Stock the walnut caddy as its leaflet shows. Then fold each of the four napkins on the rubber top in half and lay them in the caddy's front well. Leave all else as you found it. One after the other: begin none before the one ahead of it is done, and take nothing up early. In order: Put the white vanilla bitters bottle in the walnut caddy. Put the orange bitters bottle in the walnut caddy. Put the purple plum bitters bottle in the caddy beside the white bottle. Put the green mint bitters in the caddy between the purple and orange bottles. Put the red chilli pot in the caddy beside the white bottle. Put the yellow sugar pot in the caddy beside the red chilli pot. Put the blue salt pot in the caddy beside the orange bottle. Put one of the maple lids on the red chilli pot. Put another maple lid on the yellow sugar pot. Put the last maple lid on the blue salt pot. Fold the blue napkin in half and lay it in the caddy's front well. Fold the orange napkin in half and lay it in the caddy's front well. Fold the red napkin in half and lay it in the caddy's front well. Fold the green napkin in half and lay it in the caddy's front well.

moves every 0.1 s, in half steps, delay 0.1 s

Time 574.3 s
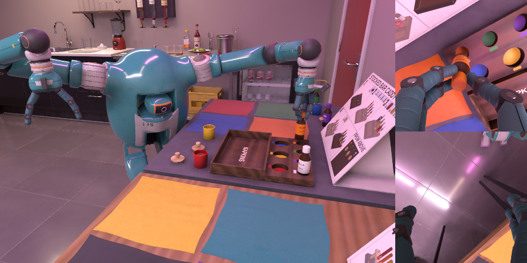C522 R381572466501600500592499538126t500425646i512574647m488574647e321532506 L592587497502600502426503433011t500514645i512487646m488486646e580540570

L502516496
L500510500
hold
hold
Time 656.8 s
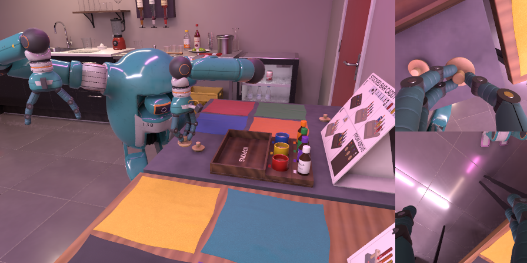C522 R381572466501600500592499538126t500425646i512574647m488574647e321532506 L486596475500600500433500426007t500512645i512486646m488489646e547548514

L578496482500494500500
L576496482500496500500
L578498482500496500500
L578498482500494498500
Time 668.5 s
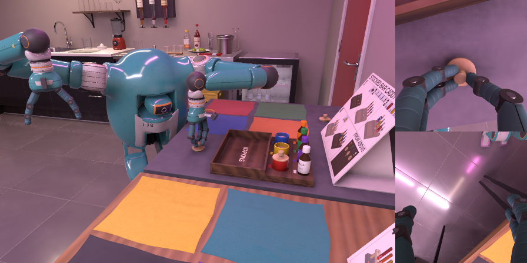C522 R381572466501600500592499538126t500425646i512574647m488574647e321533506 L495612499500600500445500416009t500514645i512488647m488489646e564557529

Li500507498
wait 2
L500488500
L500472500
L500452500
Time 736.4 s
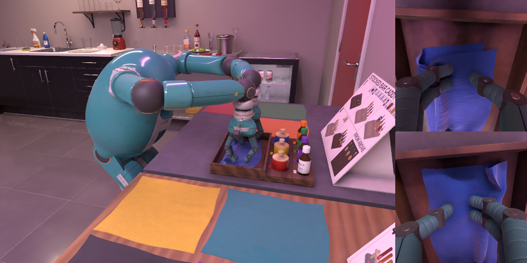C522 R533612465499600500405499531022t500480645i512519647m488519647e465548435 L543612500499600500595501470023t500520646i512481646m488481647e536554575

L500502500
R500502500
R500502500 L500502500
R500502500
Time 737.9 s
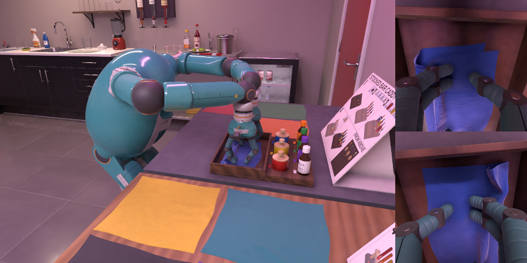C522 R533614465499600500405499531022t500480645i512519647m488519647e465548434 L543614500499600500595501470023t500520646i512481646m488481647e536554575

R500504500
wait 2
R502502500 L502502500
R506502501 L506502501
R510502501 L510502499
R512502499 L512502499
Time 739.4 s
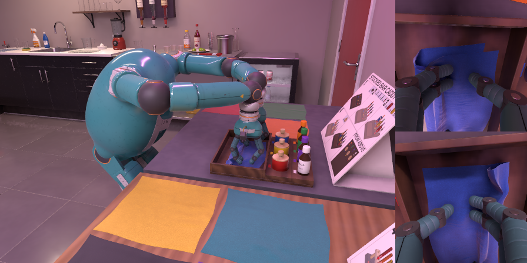C522 R538614465499600500405499531021t500481646i512519647m488519647e470549436 L548614500499600500595501470022t500520645i512481646m488481647e535555574

L502502500
R500502500t500497500 Lt500501501i500501500
Lt500499500m500501500
R500498500502500502500 L500500500t500495499i500504499m500503500
R502492498 L500496500502500502500t500493498i500506499m500506499
R501488494500500502500 L500490502m500504499
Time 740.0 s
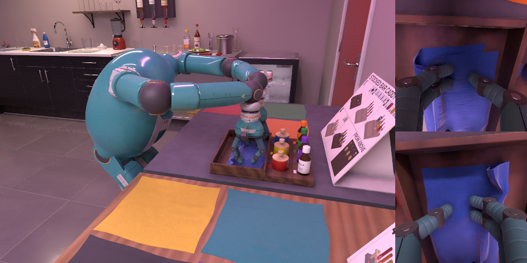C522 R538614465499600501405499531023t500479646i512519647m488519647e470549437 L548614500499600500595501470020t500519645i512481646m488482646e535555574

R498488486500500502500t500501500 L502484502t500497499i500503499
R497490475 L503488508t500506502i500496501m500496501
R494496467500500502500t500502500 L506494515500500502500
R494502465t500501500 L508502517
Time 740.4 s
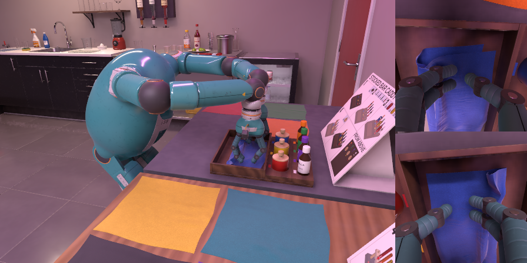C522 R538611462498600501405497530023t500479646i512519647m488519647e469548436 L549611501498600501595502469012t500514644i512486645m488485645e535553574

R495504469 L506506515
R496508479 L503510508
R497512490 L502510504
R500512498 L500508500
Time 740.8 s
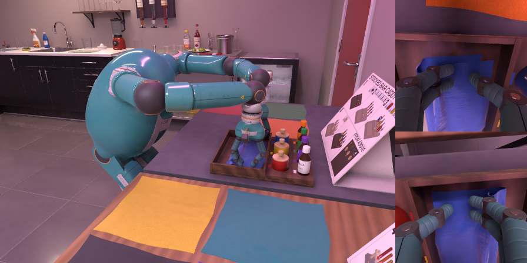C522 R537612456497600501405497531022t500480646i512519647m488519647e467549435 L550612504497600501595503470021t500520646i512482646m488482646e537554577

R500506500
hold
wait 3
R500502500 L500502500
L500504500
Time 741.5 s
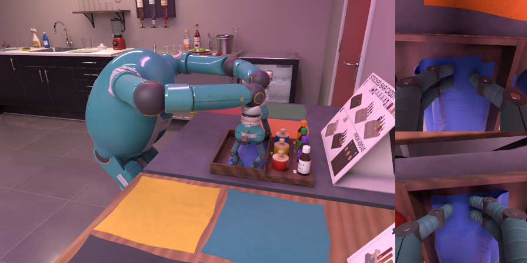C522 R536613456497600501405497531022t500480645i512519647m488519647e467549435 L550613504497600501595503469021t500520646i512482646m488482646e537554577

L500504500
R500504500 L500504500
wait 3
Rt500497500i500502500m500502500 Lt500503500i500497500m500497500
R496502502t500496500 L496504502t500504500
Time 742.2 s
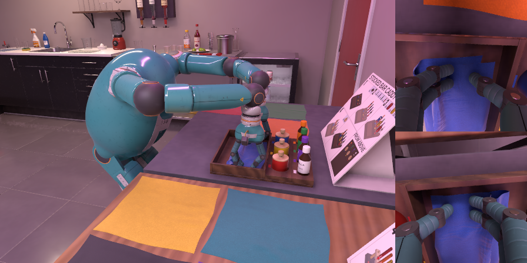C522 R537614456497600501405497531022t500480645i512519647m488519647e467549435 L550614504497600500595503469021t500520645i512482646m488482646e537555577

R494502501t500493500i500505500m500505500 L494502501t500507500i500495500m500495500
R494502501t500494501 L494502501t500507500
R496502502t500492501i500505500m500505500 L496502502t500508500i500494500m500495500
R496504502t500493501 L496502502t500507500i500496500m500496500
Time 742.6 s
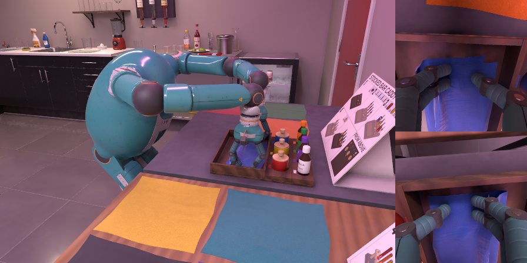C522 R536614456497600501405497531028t500476645i512522647m488522647e466549435 L549614504497600501595503470029t500524645i512478646m488478646e537555578

R496504502t500491500i500505500m500505500 L496504502t500509500i500494500m500494500
R496502502t500492500 L496502502i500496500
R496502502t500490500i500505500m500505500 L496502502t500509501i500495500m500493500
R496502502 L496504502t500507501i500496500m500493501
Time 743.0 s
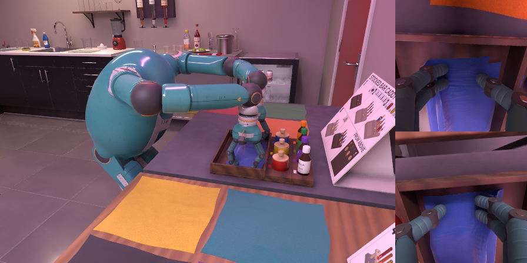C522 R534614457497600501405497531041t500469645i512527647m488528647e465549434 L548614505497600500595503469042t500532645i512472646m488473646e538555579

R496502502t500492500i500505500m500505500 L494502503t500509501i500493500m500490501
R496502500 Lm500491501
R496502500t500493500i500505500m500505500 L498504502t500509500i500493500m500490500
R496502502 L496504502i500496500m500493500
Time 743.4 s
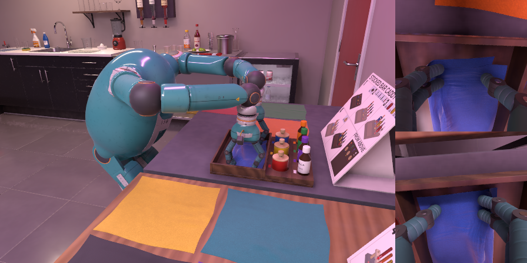C522 R533614457497600501405497531053t500462645i512532647m488532647e464549434 L547614505497600500595503469055t500538645i512467646m488466647e538555579

R494502501t500493501i500505500m500505500 L496502502t500508500i500496500m500496500
R496502502t500495501m500505500 L496502502
R496504502t500494501i500506500m500507500 L494502501t500507500i500495500m500494500
R496504502m500507500 L496504502m500493500
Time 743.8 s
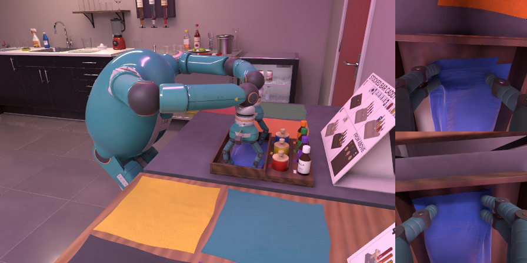C522 R532614457497600501405497530062t500457645i512536647m488536647e463549433 L546614506497600500595503470065t500544645i512462646m488462647e539555580

R494504501t500494500i500505500m500507500 L496504502t500507500i500495500m500491500
R494504501m500503500 L496502502i500495500
L496502502t500504500m500493499
Ri500499500m500499500 Lt500502500i500498500m500497499
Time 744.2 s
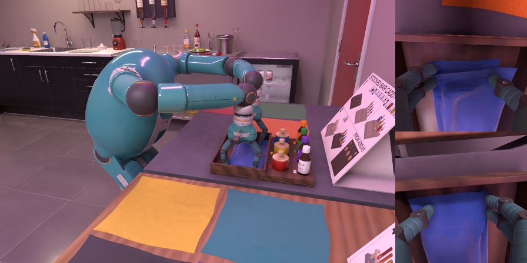C522 R531614458497600501405497531073t500452646i512542647m488543647e462549433 L544614506497600500595503469075t500549645i512458646m488456647e539555580

Rt500506500i500495500m500495500 Lt500496500i500503500m500503500
Rt500513499i500491499m500491499 Lt500489500i500508500m500509500
Rt500516499i500489499m500489499 Lt500483499i500512499m500513500
Rt500514499i500490499m500491499 Lt500484499i500511499m500512499
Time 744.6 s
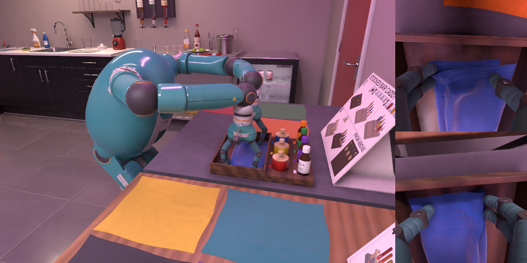C522 R531614458498600501405497531067t500455645i512538647m488539647e462549433 L544614506497600500595503469074t500548645i512459646m488455646e539555581

Ri500492500m500493500 Li500508499m500509499
Rm500495500 Lt500494500i500506500m500507500
hold
Ri500498500 Lt500499501
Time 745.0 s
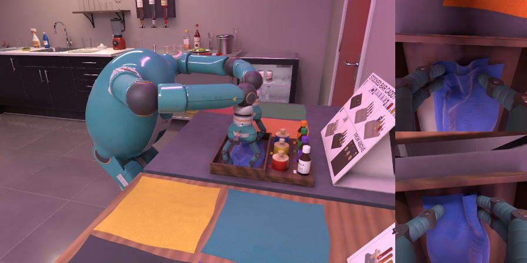C522 R531614458497600501405497531044t500467644i512528646m488530646e462549433 L544614506497600501595503470047t500533644i512470645m488468645e539555581

Rt500501501 Li500502501
L500502500
Rt500500501
Rt500496501i500505501m500504501 Lt500504501i500496501m500496501
Rt500490501i500513501m500512501 Lt500510501i500487501m500489501
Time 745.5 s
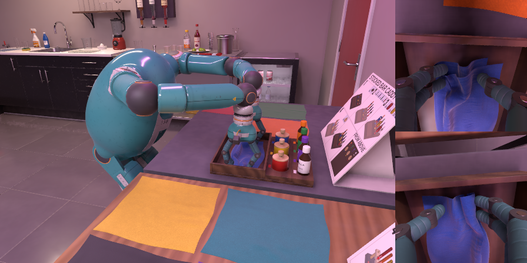C522 R531614458497600501405497531042t500468645i512526646m488529646e462549433 L544614506497600500595503469043t500532645i512473646m488470646e539555581

Rt500486501i500518501m500516501 Lt500514500i500483500m500486500
Rt500486500m500513500 Lt500514500i500485500m500488500
Rt500488500 Lt500511500i500491499
Rt500491499 Lt500508500
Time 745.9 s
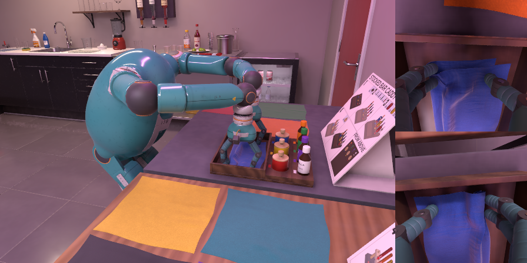C522 R531614458497600501405497530069t500456646i512543647m488543647e462549433 L544614506497600500595503469069t500544645i512457647m488457647e539555581

Lt500506500
hold
hold
Rt500500501
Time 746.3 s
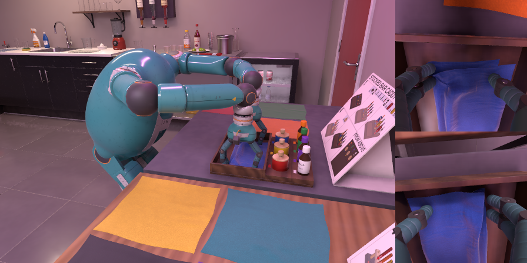C522 R531614458497600501405497531077t500450645i512544647m488545647e462549433 L544614506497600500595503469076t500549645i512456646m488455647e539555581

Rt500501501 Lt500502500
Rt500502501 Lt500501500
hold
R500502500t500499500i500504499m500503500 Lt500503500i500495500m500497500
R500500500 L502500500i500494500
R500496500i500503500 L502494500
R500486498i500501500 L500486500t500503501i500495500
R500478498t500501500 L500478500t500500501i500498500
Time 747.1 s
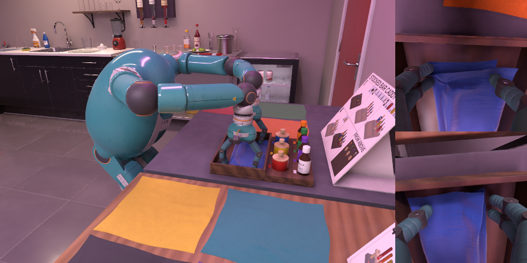C522 R531613458497600501405497531080t500450645i512548646m488547647e462549433 L544614506497600501595503469081t500551645i512452646m488453647e539555581

R500472500 L500472500t500498500i500501500
R500470502 L500470500
R500474500 L500474500i500502500
R500482500 L500482500
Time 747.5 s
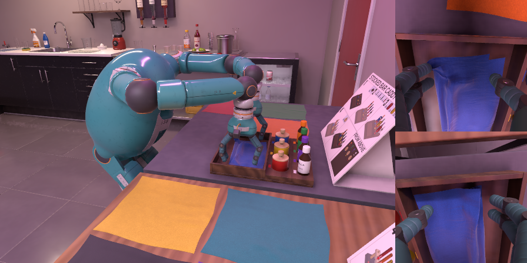C522 R531608458497600501405497531080t500451645i512548647m488547647e462547433 L544608506497600501595503469081t500550646i512451646m488453647e539552581

R500490500 L500490500
hold
hold
Li500501500m500501500
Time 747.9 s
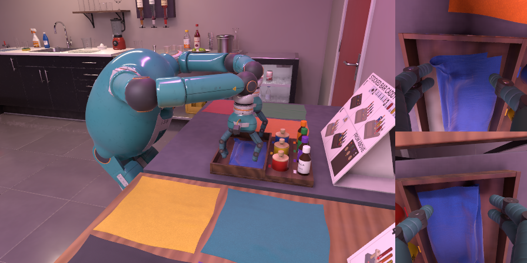C522 R531605458497600501405497531080t500451645i512548647m488547647e462546433 L544606506497600501595503470080t500549645i512452646m488453647e539550581

L502500500500496500500t500492500i500510500m500509500
L502502500500490500500t500489500i500512500m500512500
L504502500500482500500t500489500i500512500m500512500
L506502501500474500500t500491500i500512500m500512500
L506502501500472500500t500489500i500511500m500511500
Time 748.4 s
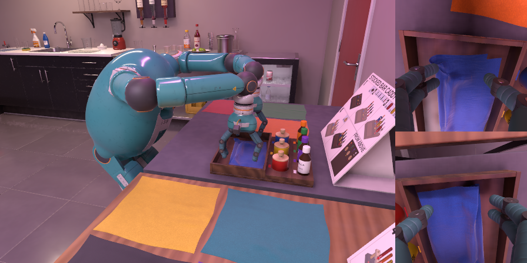C522 R531605458497600501405497531080t500451645i512548647m488547647e462546433 L545606506497600501597503477061t500540645i512462647m488462647e539550581

L506504503500470500500t500490500i500505500m500505500
L506504503500470500500t500495500i500505500m500504500
L506504501500470500500t500499500i500501500
L506502501500470502500t500500499i500502500m500502500
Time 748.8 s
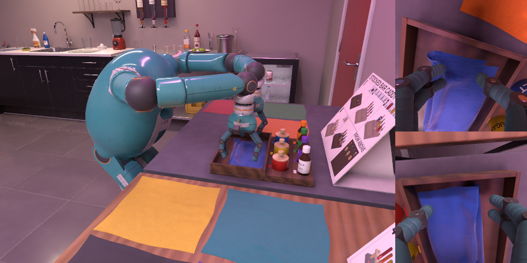C522 R531605458497600501405497531080t500451645i512548647m488547647e462546433 L546606507497600500600503498042t500530645i512470647m488471647e539551581

L506502501500470502500t500499500m500501500
L506502503500470500500
L506504503502470500500
L506504503502470500500t500499500
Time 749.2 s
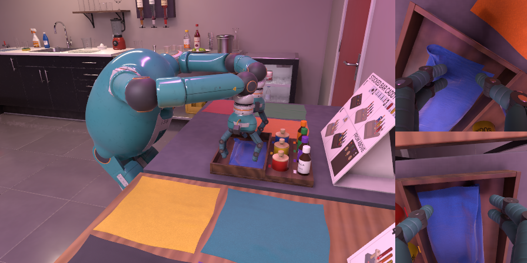C522 R531605458497600501405497531080t500451645i512548647m488547647e462546433 L547607507497600499598504521040t500529645i512472647m488473647e539551582

L504502500500474500500i500501500m500501500
L504502500500480500500
L504502500500486500500
L502502500500492500500
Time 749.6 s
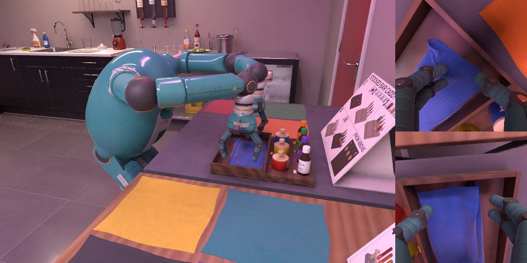C522 R531605458497600501405497531080t500451645i512548647m488547647e462546433 L548607507497600499592503540039t500529645i512473647m488473647e540551582

hold
hold
L500504500
L500510500
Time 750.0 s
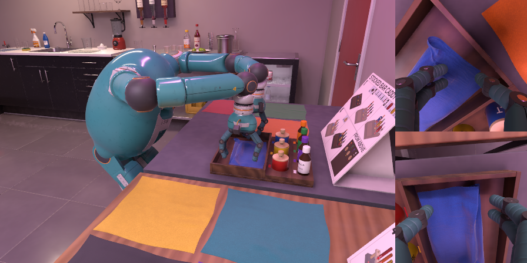C522 R531605458497600501405497531080t500451645i512548647m488547647e462546433 L549608507497600499590503543038t500529645i512473647m488473647e540551582

L498518500
L498522500498500500500
L500518500
L502512500
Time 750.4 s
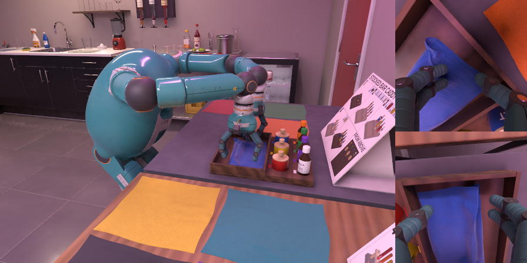C522 R531605458497600501405497531080t500451645i512548647m488547647e462546433 L548611507497600498590504543038t500529645i512473647m488473647e540553582

L500506500
hold
hold
hold
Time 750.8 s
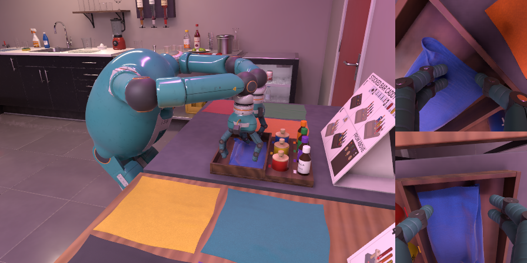C522 R531605458497600501405497531080t500451645i512548647m488547647e462546433 L549612507497600498590504543038t500529645i512473647m488473647e540554583

L500502500
L500508498
L498510496
L498506498
L500502500
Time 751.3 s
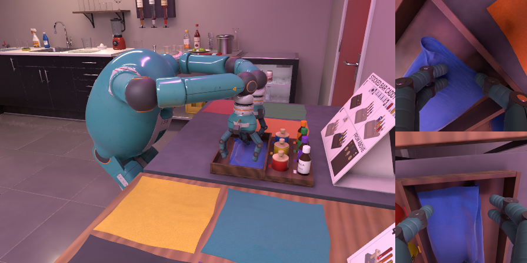C522 R531605458497600501405497531080t500451645i512548647m488547647e462546433 L548614507497600498590504543038t500528645i512473647m488473647e540555582

L500504500
hold
hold
hold
hold
hold
Lt500499501
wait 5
L498504500502500500500
L498504500502500498500
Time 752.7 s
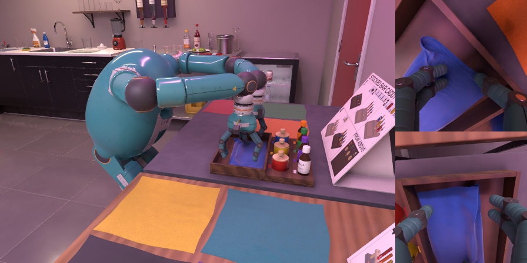C522 R531605458497600501405497531080t500451645i512548647m488547647e462546433 L548614507497600498590503543037t500528646i512473647m488473647e540554582

hold
L500502500t500501500
hold
L500504500
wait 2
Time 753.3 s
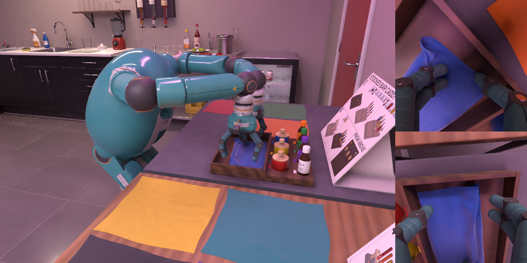C522 R531605458497600501405497531080t500451645i512548647m488547647e462546433 L548614507498600499590502543038t500528646i512473647m488473647e539554582

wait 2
L500504500500500498500
hold
Lt500500499
hold
Lm500499500
hold
Lt500500501
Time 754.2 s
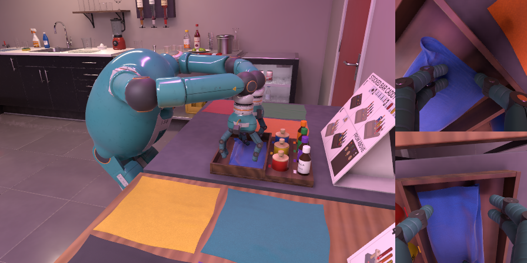C522 R531605458497600501405497531080t500451645i512548647m488547647e462546433 L548614507499600499590501543037t500528645i512474646m488474646e539554582

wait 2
L500504502500504500500t500502500i500497500m500497500
L498504502500510500500t500503500i500496501
L498504502500514500500t500505500i500494501m500496500
L496504502502514500500t500505500
